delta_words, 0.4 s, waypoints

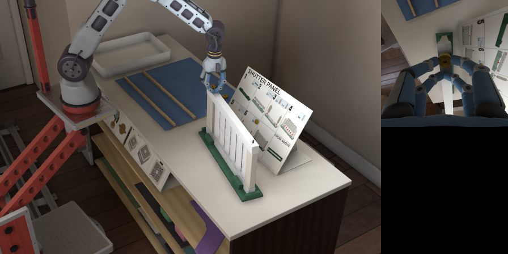R 91 1137 1854, 0 100 0, 96 1 29, 19, tips 17 -16 145, 18 19 146, -18 3 145, -18 -6 146. Base. Camera 1404, 0 58 81, 100 0 0

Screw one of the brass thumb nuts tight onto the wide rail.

R left 2 near 1 cw 7 close 15t503524488i498462479m500465474r500535475 B500500500
